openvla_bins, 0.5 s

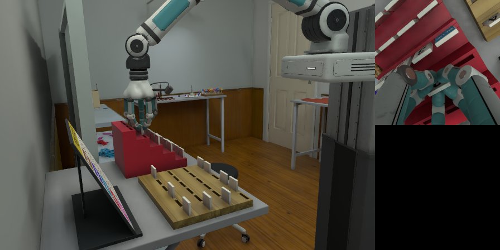R -152 2 921, 2 98 21, -91 10 -41, 12, tips 0 -12 145, 12 -6 146, 7 13 146, -7 12 146, -12 -6 145. Camera 324, -3 -98 -22

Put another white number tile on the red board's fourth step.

128 125 128 128 128 128 49 128 121 129 136 125 129 133 135 129 123 135 129 120 125 129
